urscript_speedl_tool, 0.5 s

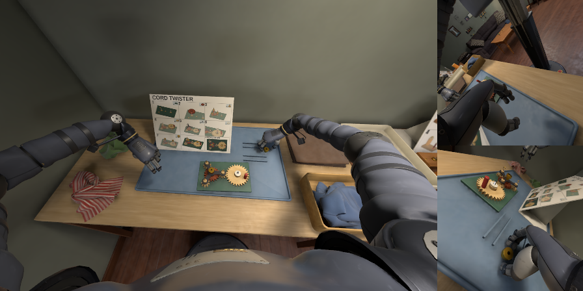R 271 661 482, 0 100 0, -100 0 -3, 38, tips 15 20 124, 24 74 126, 6 73 125, -10 40 66, -22 39 60. L -286 546 304, 0 100 -1, -84 0 55, 38, tips 15 -21 124, 24 -73 126, 6 -74 125, -10 -41 66, -21 -39 60. Camera 691, 0 79 61, 100 0 0

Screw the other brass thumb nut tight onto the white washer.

speedl(in_tool([0.000, 0.000, 0.000, 0.00, 0.00, 0.00]), a=5) # right
rq_move(202) # right
set_thumb([0.000, 0.018, 0.000]) # right
set_index([0.000, -0.023, 0.000]) # right
set_middle([0.000, -0.020, 0.000]) # right
set_ring([0.000, 0.000, 0.000]) # right
set_little([0.000, 0.000, 0.000]) # right
speedl(in_tool([0.000, 0.000, 0.000, 0.00, 0.00, 0.00]), a=5) # left
rq_move(154) # left
set_thumb([0.000, 0.000, 0.000]) # left
set_index([0.000, 0.000, 0.000]) # left
set_middle([0.000, 0.000, 0.000]) # left
set_ring([0.000, 0.000, 0.000]) # left
set_little([0.000, 0.000, 0.000]) # left
